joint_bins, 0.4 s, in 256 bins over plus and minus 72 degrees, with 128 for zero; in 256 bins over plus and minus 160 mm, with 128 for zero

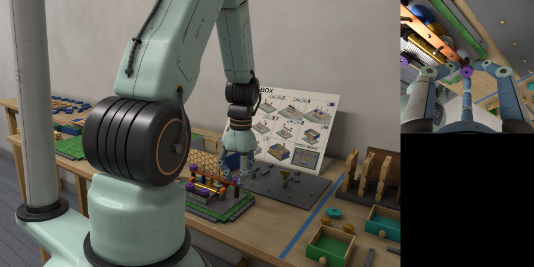R joints -11 28 120 -1 28 85, 414 78 78, 0 0 -100, 29 -96 0, 31, tips 0 -24 147, 20 12 146, -20 11 146. Torso joints 322. Base. Camera -289 -337 466, 75 59 -30, 62 -78 1

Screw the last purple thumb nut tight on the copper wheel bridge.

128 128 128 129 128 40 56 128 128 128 128 128 128 128 128 128 128 128 128 128
